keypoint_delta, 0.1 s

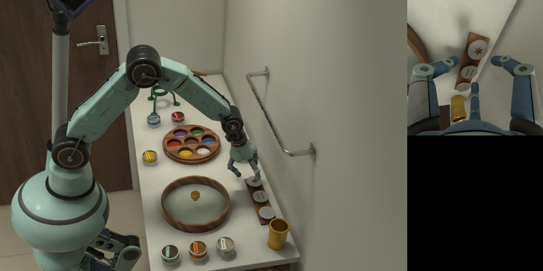R 188 1153 1255, 33 94 4, 95 -33 0, 68, tips 0 -42 146, 36 21 147, -36 21 147. Base. Camera 1247, 1 62 78, 100 -2 0

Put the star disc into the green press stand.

R513515514505501496510491510t500500500i500500500m500500500 B500500500
